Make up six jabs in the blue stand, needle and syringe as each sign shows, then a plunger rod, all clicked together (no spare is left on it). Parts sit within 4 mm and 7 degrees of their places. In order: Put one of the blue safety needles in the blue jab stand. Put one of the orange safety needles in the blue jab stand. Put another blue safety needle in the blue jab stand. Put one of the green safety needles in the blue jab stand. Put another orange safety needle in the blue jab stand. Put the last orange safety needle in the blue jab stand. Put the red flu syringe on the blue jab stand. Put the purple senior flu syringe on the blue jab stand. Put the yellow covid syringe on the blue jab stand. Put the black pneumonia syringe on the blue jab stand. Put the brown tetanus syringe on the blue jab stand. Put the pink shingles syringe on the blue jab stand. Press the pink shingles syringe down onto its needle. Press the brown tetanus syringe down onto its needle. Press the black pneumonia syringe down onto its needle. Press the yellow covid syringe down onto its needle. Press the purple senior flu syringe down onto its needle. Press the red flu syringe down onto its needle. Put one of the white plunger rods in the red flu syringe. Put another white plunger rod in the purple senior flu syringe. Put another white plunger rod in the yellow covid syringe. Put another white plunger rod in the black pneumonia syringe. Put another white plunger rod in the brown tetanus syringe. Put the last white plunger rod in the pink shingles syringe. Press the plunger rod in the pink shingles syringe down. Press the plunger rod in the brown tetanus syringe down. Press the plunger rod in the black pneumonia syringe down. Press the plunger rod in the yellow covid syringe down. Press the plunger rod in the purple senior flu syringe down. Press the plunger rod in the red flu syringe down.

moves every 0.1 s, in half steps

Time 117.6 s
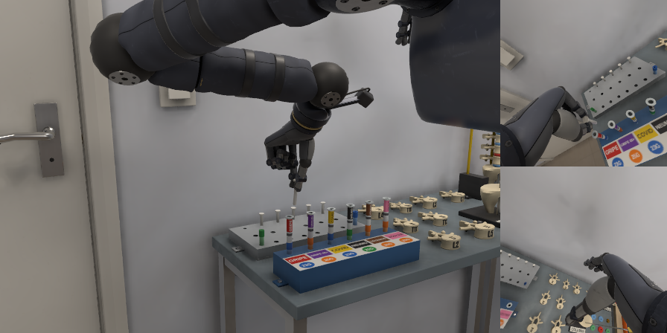C512 R594483505500600500469500595096t515488623i521606624m504606625r487607622l472604602e674468468 L520553456498600505546506411000t516467624i517448626m506456567r490459559l478459554e458492403

hold
hold
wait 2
L493504493493500496500e493488493
L485508486486500492500
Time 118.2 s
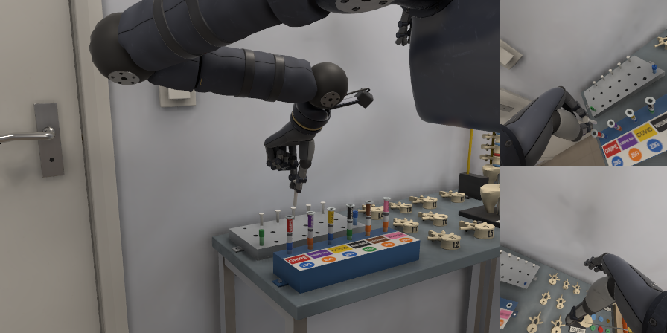C512 R594483505500600500469500595096t515488623i521606624m504606625r487607622l472604602e674468468 L520554455499600503546503411000t516467624i517448626m506456567r490459559l478459554e457492403

L482514479486500492500
L482520479492500495500
L488522485
L496518495
